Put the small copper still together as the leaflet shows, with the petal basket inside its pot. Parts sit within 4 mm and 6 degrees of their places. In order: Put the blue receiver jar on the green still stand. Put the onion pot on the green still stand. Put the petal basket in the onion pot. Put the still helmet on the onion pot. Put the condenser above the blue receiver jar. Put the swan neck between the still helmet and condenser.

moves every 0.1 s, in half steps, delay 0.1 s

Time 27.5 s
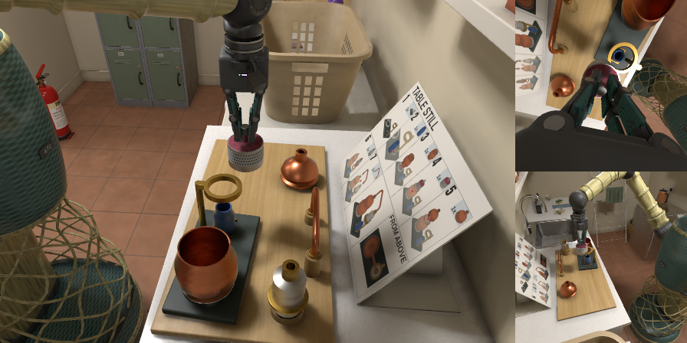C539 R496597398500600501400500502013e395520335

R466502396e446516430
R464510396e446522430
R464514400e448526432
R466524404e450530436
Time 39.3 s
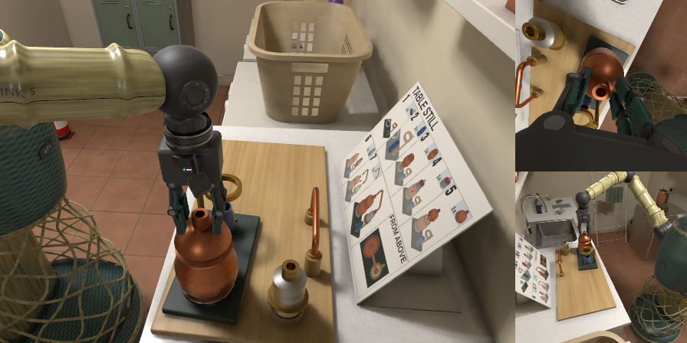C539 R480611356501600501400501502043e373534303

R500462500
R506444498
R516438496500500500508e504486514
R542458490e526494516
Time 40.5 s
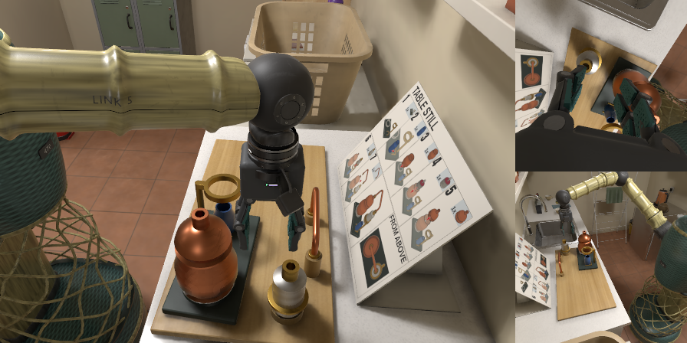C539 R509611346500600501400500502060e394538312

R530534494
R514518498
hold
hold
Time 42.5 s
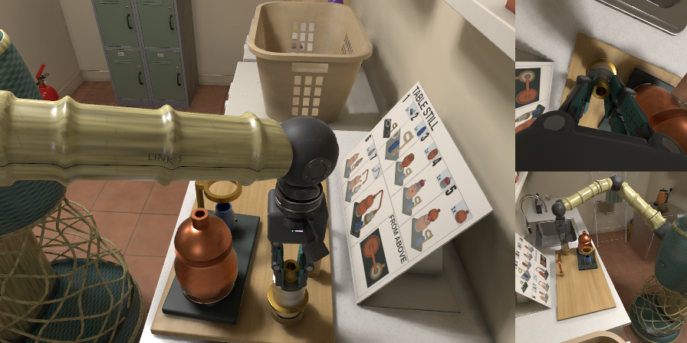C539 R516628344500600501400500502023e403544313

hold
R500496500
R500480502
R498456504
R490428514e484476508
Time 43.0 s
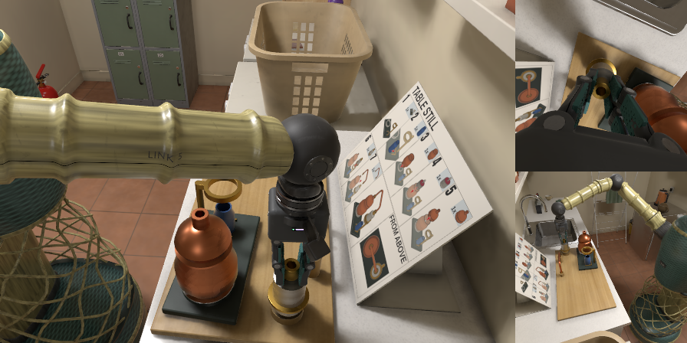C539 R516626344500600501400500502023e403544313

R482412526e478468510
R472410542e472460514
R462418558e472458516
R458426568e470460516
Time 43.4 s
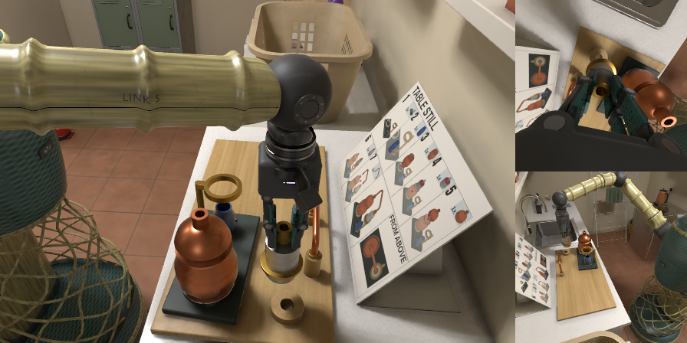C539 R512608350501600501400501502023e398537315

R454432572e472460520
R452438576e472462522
R452444580e476464522
R450452584e478464524
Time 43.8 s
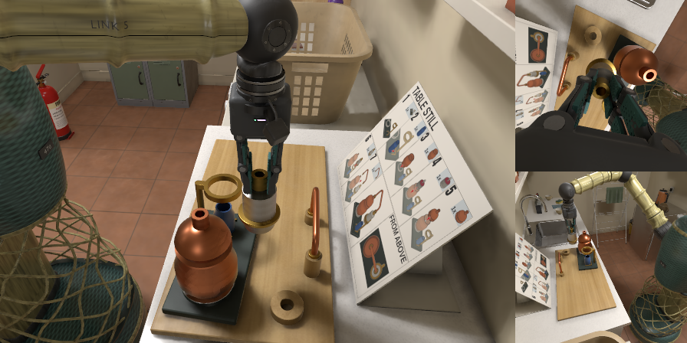C539 R502595366501600500400501502023e392529319

R450460584e478466524
R448476584e480470522
R448494578e482476520
R458510556e488486510
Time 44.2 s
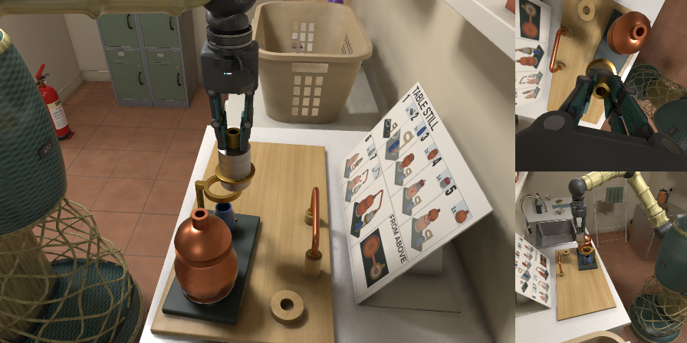C539 R491588384501600500400501502023e387521324

R470516534
R484512516
hold
hold
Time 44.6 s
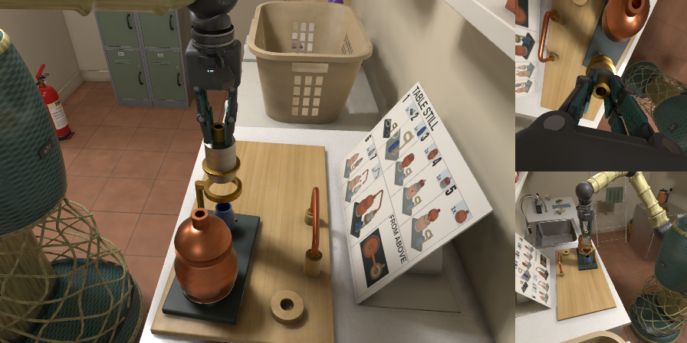C539 R486591390500600501400500502023e385519326

hold
R500510502
R500522502
R500528502
R500526500
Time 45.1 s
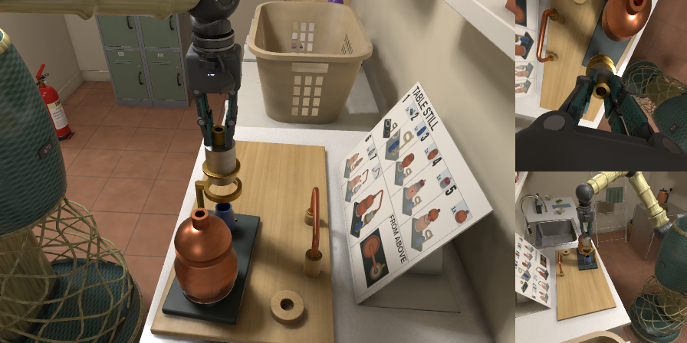C539 R486593390500600501400500502023e385519326

R500524500e508508494
R500522502e508510494
R500522502e506508496
R498520500e506506498
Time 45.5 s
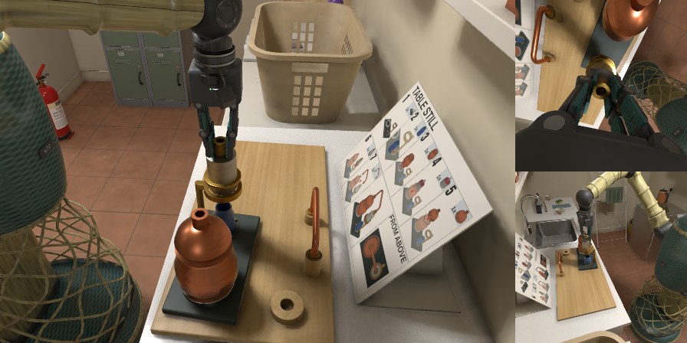C539 R486598390500600501400500502023e387521325

R498516500e504504498
R500512502e504502500
R500506502e504502500
hold
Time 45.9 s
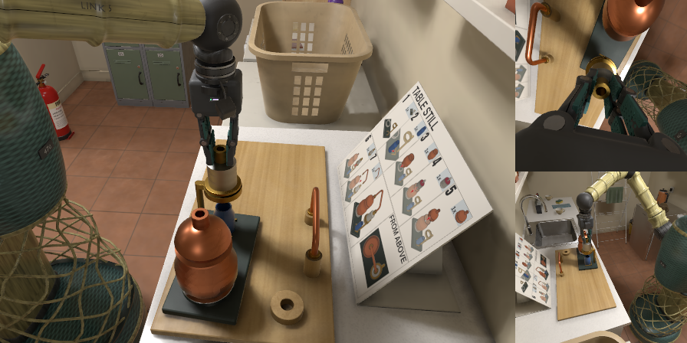C539 R486603390500600501400500502023e388522325

hold
hold
R500500500500500500521
hold
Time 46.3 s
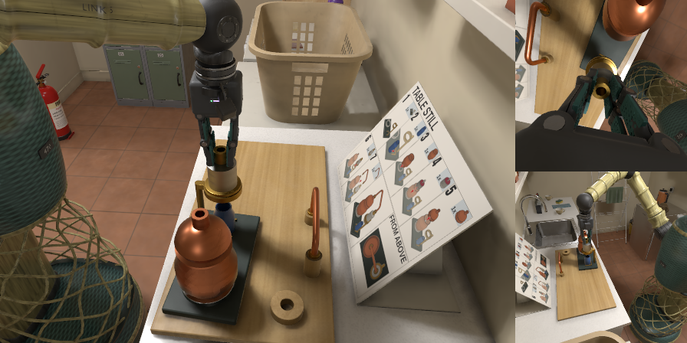C539 R486604390500600501400500502023e388522324

hold
hold
R498490502
R498472502
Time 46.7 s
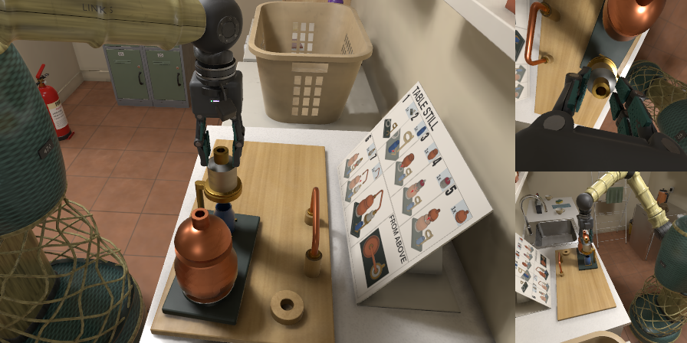C539 R486603390500600501400500502044e388522324

R504452500
R512436498e494488510
R532446496498502500500e510496514
R556476492e534506522
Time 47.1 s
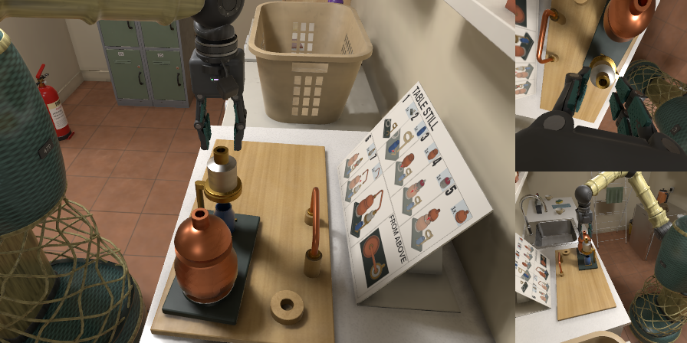C539 R488593390500600501400500502044e386520326

R578512490500504500500e552516526
R586538488500506500500e564524526
R584554488e566530526
R582562490500504498500e566534524
